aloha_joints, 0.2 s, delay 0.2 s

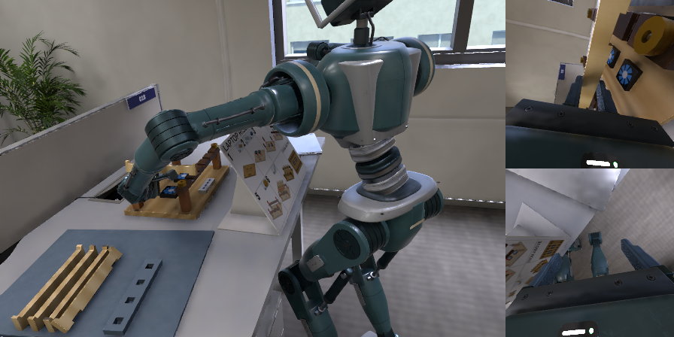R joints 90 43 -79 129 -84 98 -93, 327 -133 209, 0 0 -100, 0 -100 0, 110. L joints 65 98 -105 92 -155 -49 134, 414 465 140, 77 -60 -21, -13 17 -98, 27. Torso joints 345. Base. Camera -617 766 605, 77 -48 -43, -56 -82 -9
[1.141, 1.707, -1.840, 1.599, -2.706, -0.850, 2.332, 0.24, 1.566, 0.757, -1.388, 2.260, -1.458, 1.712, -1.631, 1.00, 0.345, 0.000, 0.000, 0.000]

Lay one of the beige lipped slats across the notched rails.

[1.136, 1.707, -1.858, 1.607, -2.669, -0.840, 2.293, 0.15, 1.566, 0.757, -1.388, 2.260, -1.459, 1.712, -1.631, 1.00, 0.345, 0.000, 0.000, 0.000]
